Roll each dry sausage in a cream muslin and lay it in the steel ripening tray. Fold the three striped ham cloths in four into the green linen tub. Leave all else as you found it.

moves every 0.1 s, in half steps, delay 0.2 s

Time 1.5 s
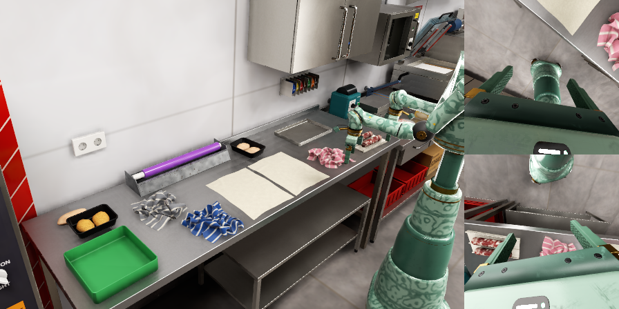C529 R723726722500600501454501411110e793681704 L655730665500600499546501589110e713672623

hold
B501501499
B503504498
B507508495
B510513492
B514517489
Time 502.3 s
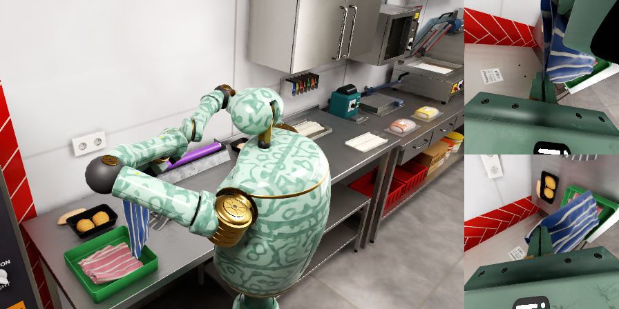C529 R436674550428566520562575474001e500633608 L425672525429567524562575475003e433625447

hold
hold
hold
hold
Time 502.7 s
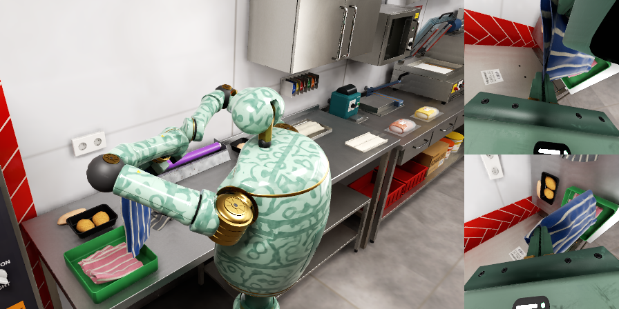C529 R436674551428566520561575474001e501633608 L426672526429567524562575475003e433625448

hold
hold
R500498498500500500500 L500500498500500500500
hold
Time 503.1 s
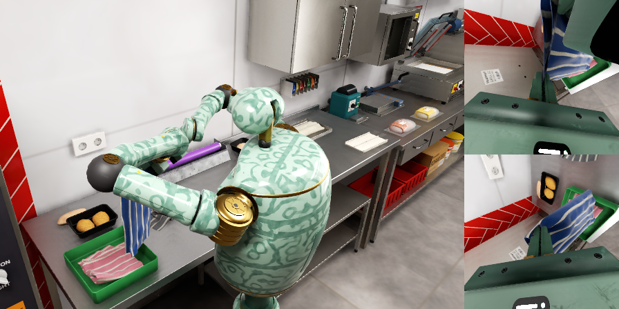C529 R436674552428566520561575474001e501633608 L426672526429567524562575474003e433625448

hold
hold
hold
hold
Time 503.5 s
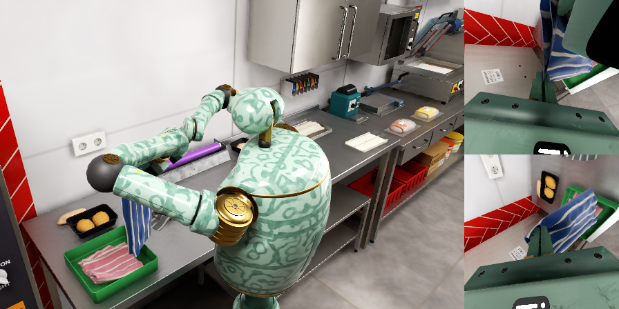C529 R436674551427566519561575474001e501634608 L426672526429566524561575475003e433625448

hold
hold
hold
hold
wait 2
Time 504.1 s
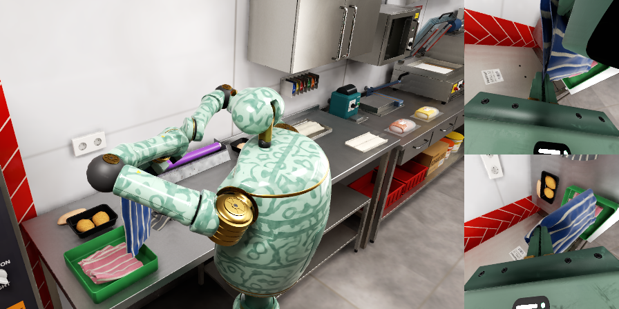C529 R436674551428566519561575474001e501633608 L426672526429566524561575475003e433625448

hold
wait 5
R494500501500502500500 L492500498498502500500
R486498499500504500500 L484498501498504500500
R482498500500504498500 L477498501498506498500
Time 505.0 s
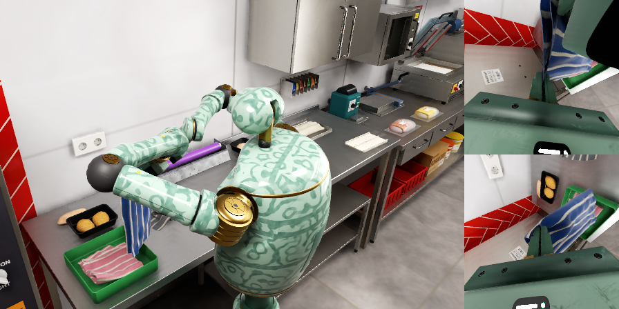C529 R436674551428566519561575474001e501633608 L425672526429566524561575475003e433625448

R480496500500506498500 L473498501500506498500
R478496499 L471498500500506498500
R476496499500506500500 L471498500498506500500
R476496499498506500500 L469498502498508500500
